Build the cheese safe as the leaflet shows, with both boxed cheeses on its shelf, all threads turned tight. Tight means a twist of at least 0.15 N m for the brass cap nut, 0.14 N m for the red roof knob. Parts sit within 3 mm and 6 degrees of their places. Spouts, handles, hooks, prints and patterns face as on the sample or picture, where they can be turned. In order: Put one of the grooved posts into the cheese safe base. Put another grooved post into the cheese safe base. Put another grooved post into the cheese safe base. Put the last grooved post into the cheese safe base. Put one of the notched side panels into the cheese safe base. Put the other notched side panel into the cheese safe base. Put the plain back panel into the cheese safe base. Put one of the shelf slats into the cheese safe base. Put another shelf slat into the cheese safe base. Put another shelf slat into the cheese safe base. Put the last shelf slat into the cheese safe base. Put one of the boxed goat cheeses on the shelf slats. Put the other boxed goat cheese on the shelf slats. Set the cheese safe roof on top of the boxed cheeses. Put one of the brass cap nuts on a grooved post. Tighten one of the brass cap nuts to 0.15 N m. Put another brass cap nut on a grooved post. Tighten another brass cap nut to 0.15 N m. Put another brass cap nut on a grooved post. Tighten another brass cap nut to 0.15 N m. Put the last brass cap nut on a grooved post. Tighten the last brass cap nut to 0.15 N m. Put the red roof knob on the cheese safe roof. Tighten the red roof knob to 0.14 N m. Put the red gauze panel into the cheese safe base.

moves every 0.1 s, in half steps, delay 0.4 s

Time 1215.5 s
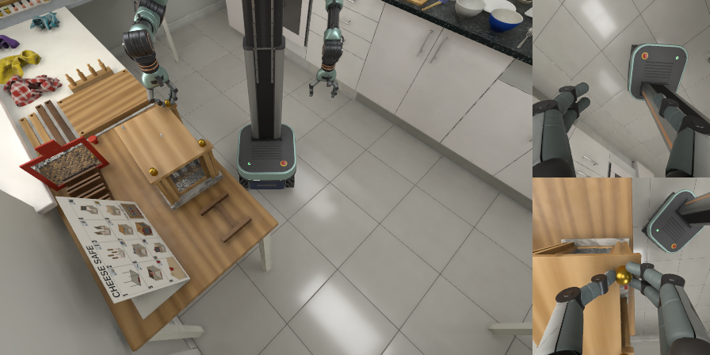C559 R403673442501600500582500557013t500485644i512514645m488516646e389628519 L567725510500600500400500500090t500554645i512447647m488447647e571620574

R500498500500610500500t500517492i500487495m500485494
R500496500500610500500
R500496500500608500500
R500498500501612502500
R502498499501612502500
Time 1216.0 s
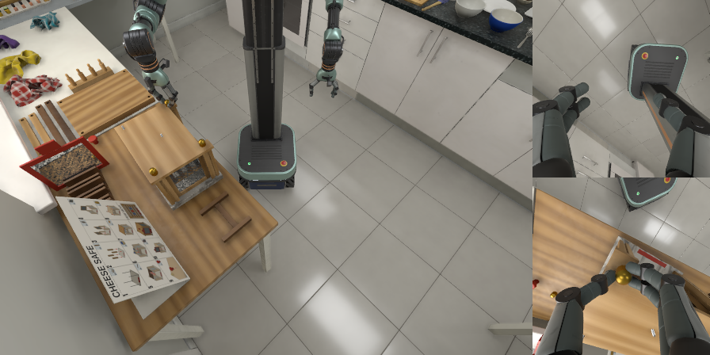C559 R403673443501600500591499458013t500485644i512514645m488516646e388627520 L567725510500600500400500500090t500554645i512447647m488447647e571620574

R500496500500612500500
R500496500498610501500
R500496500501608502500
R500496500500608500500
R500496500500612500500t500516493i500489496m500486495
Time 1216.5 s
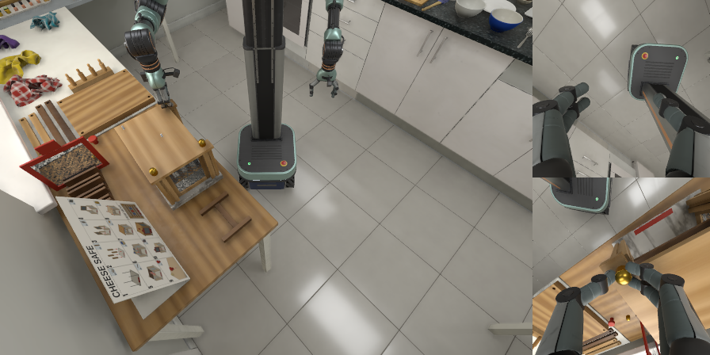C559 R404673443500600500509500400013t500485644i512514645m488516646e389628520 L567725510500600500400500500090t500554645i512447647m488447647e571620574

R500496500500610500500
R500496500500612500500
R500496500501612502500
R500496500501610502500
R500496500500610500500t500512494i500492497m500490496
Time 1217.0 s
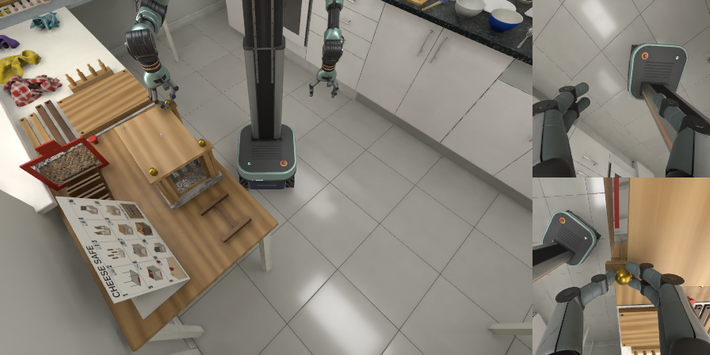C559 R404673443500600500419500441013t500485644i512514646m488516646e390629519 L567725510500600500400500500090t500554645i512447647m488447647e571620574

R500496500500610500500t500509496i500495498m500492497
R498496501500610500500
R500496500498602501500
R500496500498564501500
R501496502500524500500
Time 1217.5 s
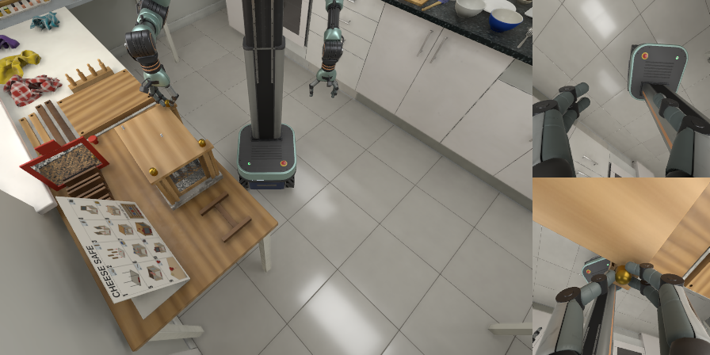C559 R404673442500600501409499541013t500485644i512514646m488516646e391629518 L567725510500600500400500500090t500554645i512447647m488447647e571620574

hold
Rt500512495i500492497m500489496
hold
hold
hold
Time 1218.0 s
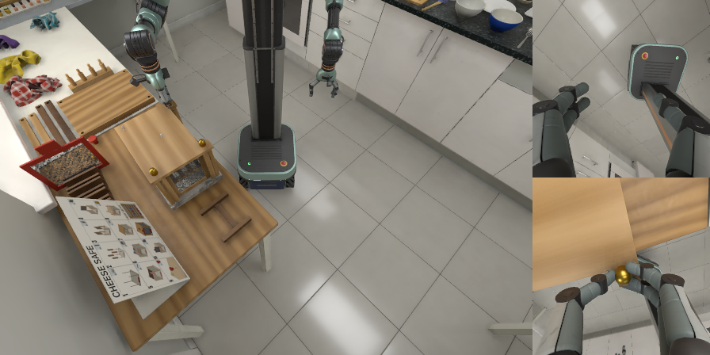C559 R404673442500600500457500590014t500484644i512514646m488516646e390629518 L567725510500600500400500500090t500554645i512447647m488447647e571620574

R503494501
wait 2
R501494502500492500500t500509497i500494498m500492497
R504494503500478500500t500503499i500498499m500497499
R504494503500444500500t500499500i500501500m500501500
R504494503500410500500t500498500i500502500m500502500
R502496504500396500500t500497500i500503500m500503500
R502498504500390500500t500496500i500503500m500504500
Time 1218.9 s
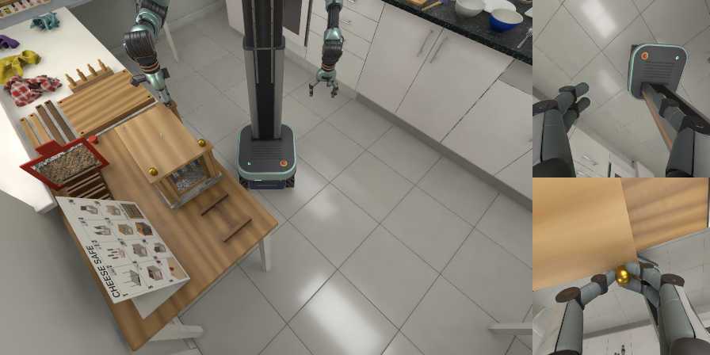C559 R404673442500600501454499589014t500484644i512514646m488516646e390629518 L567725510500600500400500500090t500554645i512447647m488447647e571620574

R502498504500388500500t500495500i500506500m500504500
R502498504500390500500m500504500
R500500504500390500500
R500500504500392500500t500498501
R500498504500390500500
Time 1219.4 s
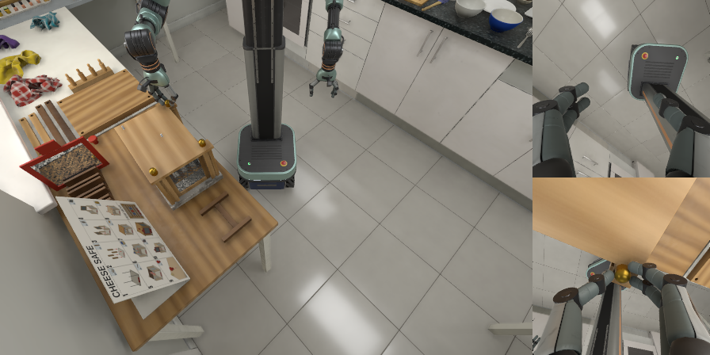C559 R404672442499600501405499530021t500481645i512518646m488519646e391629518 L567725510500600500400500500090t500554645i512447647m488447647e571620574

R499498503500392500500
R497498504500388500500
R497500504500392500500
R498500501500390500500
R497498499502392499500
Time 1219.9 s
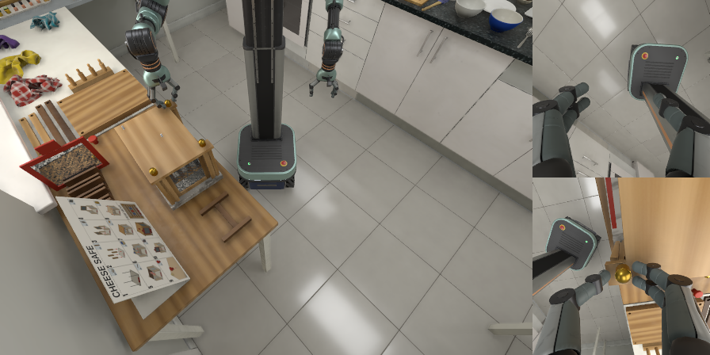C559 R404672443499600500425499434030t500476645i512523646m488523646e390629519 L567725510500600500400500500090t500554645i512447647m488447647e571620574

R497498499500390500500
R500498500500390500500
R500498500500390500500
R499498498500392500500
R499498498500392500500
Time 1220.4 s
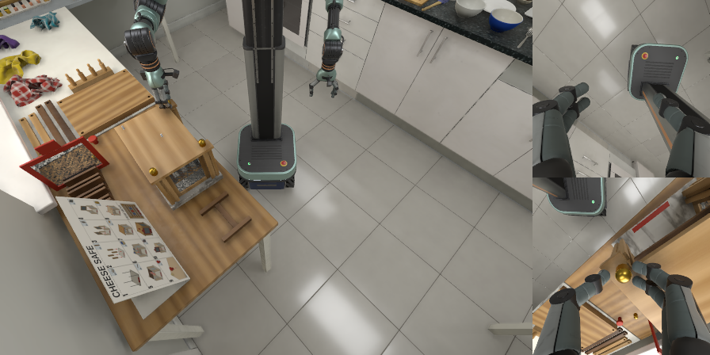C559 R403672443500600500519500402031t500476646i512523646m488523646e388627520 L567725510500600500400500500090t500554645i512447647m488447647e571620574

R500498500500392500500
R500498500500392500500
R502500499500388500500
R504500498500390500500
R504498498500390500500
